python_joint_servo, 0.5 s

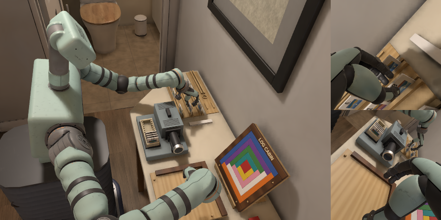R joints 47 99 -38 105 155 -77 -45, 443 -350 172, 0 0 -100, 18 98 0, 68, tips 13 -1 104, 18 80 105, 4 79 105. L joints 53 20 -18 88 46 -103 62, 636 140 60, 0 0 -100, -100 1 0, 15, tips 13 -26 104, 18 -54 105, 4 -52 105. Torso joints 178. Base. Camera 206 -782 1013, 22 67 -71, 96 -26 5
right.servo_j([0.828, 1.729, -0.664, 1.826, 2.699, -1.350, -0.793])
right.gripper.move(0.068)
right.move_thumb(0.013, -0.001, 0.104)
right.move_index(0.018, 0.080, 0.105)
right.move_middle(0.004, 0.079, 0.105)
left.servo_j([0.919, 0.348, -0.308, 1.534, 0.810, -1.805, 1.084])
left.gripper.move(0.015)
left.move_thumb(0.013, -0.026, 0.104)
left.move_index(0.018, -0.054, 0.105)
left.move_middle(0.004, -0.052, 0.105)
torso.move(0.178)
base.move(0.000, 0.000, 0.000)

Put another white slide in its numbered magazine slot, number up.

right.gripper.move(0.069)
right.move_thumb(0.012, -0.002, 0.105)
left.servo_j([0.915, 0.348, -0.311, 1.531, 0.804, -1.795, 1.081])
left.gripper.move(0.001)
left.move_thumb(0.012, -0.032, 0.104)
left.move_index(0.018, -0.047, 0.105)
left.move_middle(0.004, -0.043, 0.105)
